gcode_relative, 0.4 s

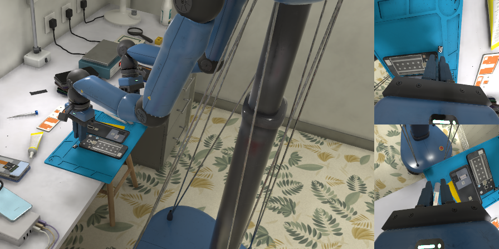R 349 -146 69, -34 33 -88, 25 93 26, 22. L 462 64 48, 0 0 -100, 96 -29 0, 12. Base. Camera -130 1092 989, 17 -79 -59, -94 -30 13

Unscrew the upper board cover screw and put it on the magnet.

T2 G91 G1 X-0.7 Y-0.1 Z1.0 A0.0 B0.0 C-47.8 S12.5
